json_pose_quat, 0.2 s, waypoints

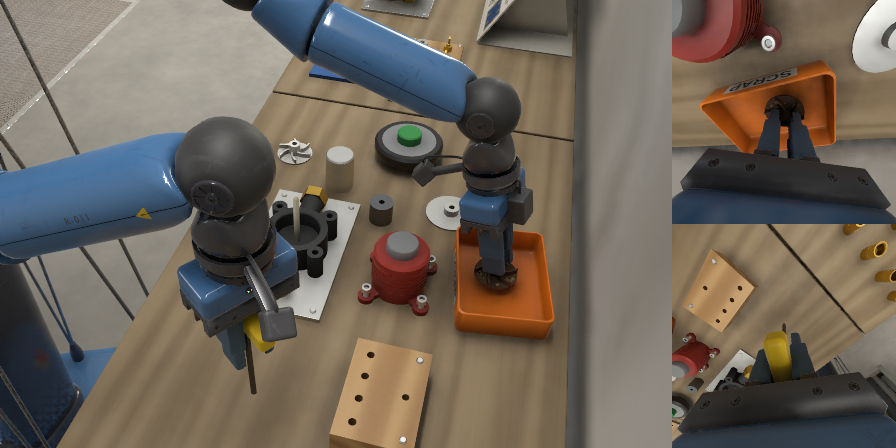R 476 -129 159, 0 0 -100, -52 -86 0, 22. L 678 190 45, 24 -5 -97, 21 98 0, 16. Base. Camera 692 -474 711, -25 67 -70, 93 36 2
{"right": {"position": [0.476, -0.129, 0.159], "rotation": [0.000, -0.964, 0.268, -0.001], "gripper": 0.022}, "left": {"position": [0.678, 0.190, 0.045], "rotation": [0.123, 0.107, 0.987, -0.014], "gripper": 0.016}, "base": [0.000, 0.000, 0.000]}

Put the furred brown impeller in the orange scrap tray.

{"right": {"position": [0.475, -0.129, 0.159], "gripper": 0.000}, "left": {"position": [0.678, 0.189, 0.035], "rotation": [0.124, 0.107, 0.986, -0.014], "gripper": 0.000}}
